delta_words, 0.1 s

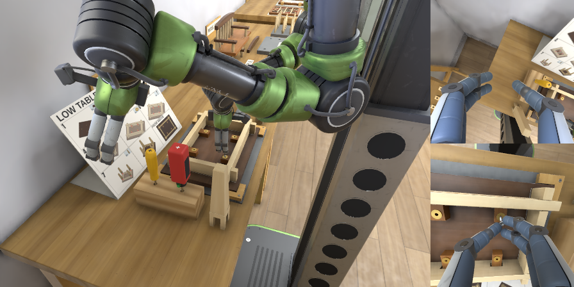R 27 572 713, 2 99 -12, -15 -11 -98, 0, tips 0 -9 146, 12 9 148, -12 4 146. L -184 293 370, -36 93 -2, 1 2 100, 33, tips 0 26 145, 12 -25 146, -12 -25 146. Base. Camera 1413, 0 61 79, 100 0 0

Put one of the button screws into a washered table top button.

R down 2t500503499i500494498m500500500 L right 0 close 1t500499500i500501500m500501500 B500500500
